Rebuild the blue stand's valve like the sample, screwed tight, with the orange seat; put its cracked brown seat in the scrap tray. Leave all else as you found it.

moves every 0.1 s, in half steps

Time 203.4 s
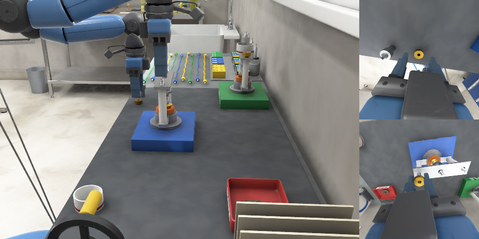C523 R488558458500600500500500600027e412517441 L462597537500600500494500400057e382536535

R497518499
R497522499
R500522500
R500516500500536500500
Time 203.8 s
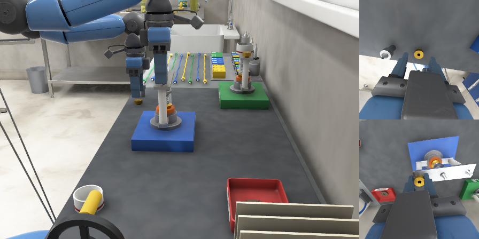C523 R487563458499600500504500600027e411518441 L462597537500600500494500400057e382536535

R498506501500584500500
R500500500499608498500
R500500500500614500500
R500500500500616500500
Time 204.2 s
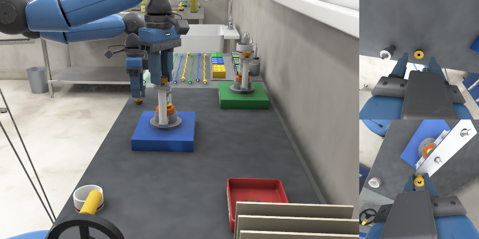C523 R487563459500600500576500565027e411518441 L462597537500600500494500400057e382536535

R500500500500618500500
R500500500500618500500
R500500500500616500500
R500500500500616500500
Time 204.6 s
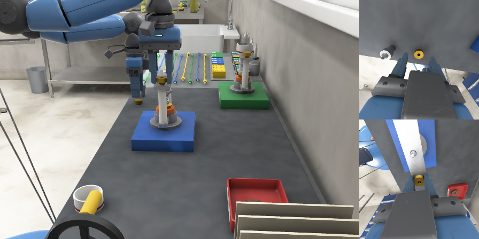C523 R488563459500600500598500481027e411518441 L462597537500600500494500400057e382536535

R500500500500616500500
R500500500500616500500
R499500498500616500500
R499500498500616500500
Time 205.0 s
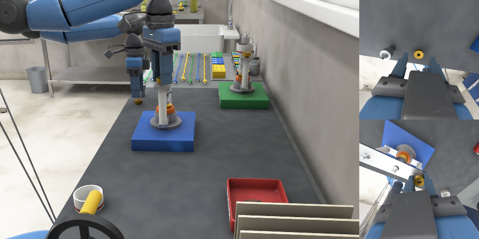C523 R488563458500600500546500411027e411517441 L462597537500600500494500400057e382536535

R499500498500616500500
R499500498500616500500
R497500499500616500500
R497500499500618500500
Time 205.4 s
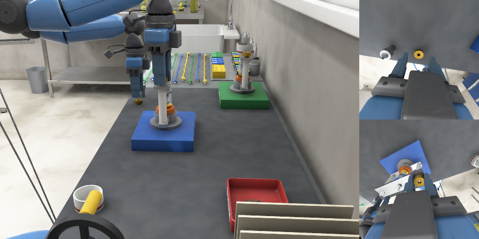C523 R488563458500600500460500408027e411517441 L462597537500600500494500400057e382536535

R497500499500618500500
R497500499500616500500
R497500499500616500500
R498500501500616500500
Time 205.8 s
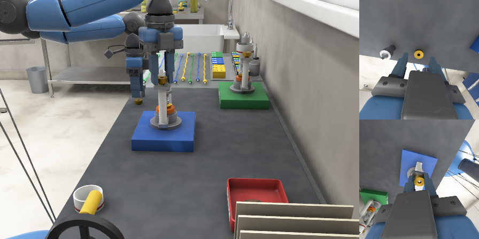C523 R488563458500600500403500475027e411517441 L462597537500600500494500400057e382536535

R498500501500616500500
R498500501500616500500
R498500501500616500500
R498500501500616500500
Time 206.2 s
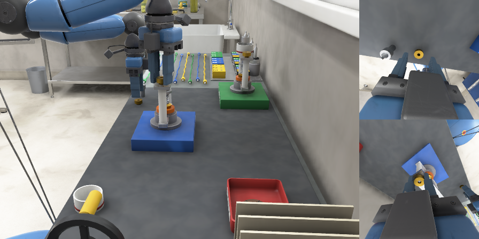C523 R487563458500600500420500560027e411518440 L462597537500600500494500400057e382536535

R498500501500614500500
R498500501500580500500
R498500501500534500500
hold
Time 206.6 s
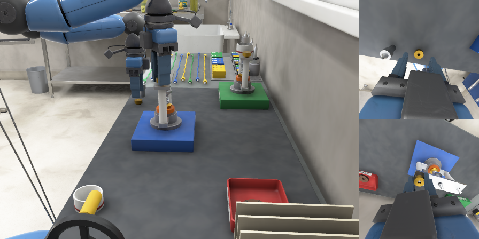C523 R487563458500600500457500590027e411518440 L462597537500600500494500400057e382536535

hold
R500500500500498500510
R500500500500500500509
hold
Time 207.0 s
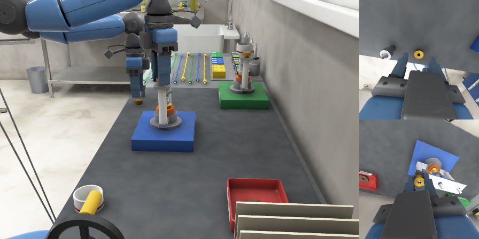C523 R487563458500600500457500590027e411518440 L462597537500600500494500400057e382536535

hold
hold
R500500500
R500500500500498500500
